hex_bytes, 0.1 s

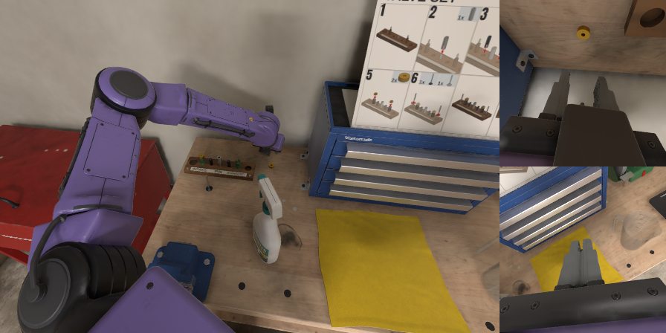R 422 273 129, 38 64 67, 87 1 -50, 4. L 75 568 600, 19 83 53, -94 -1 34, 36. Base. Head 35 48. Camera 1545, 0 74 67, 100 0 0

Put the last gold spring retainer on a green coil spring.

800800800800800800F5483C7F686B8008008009E8800800800800800
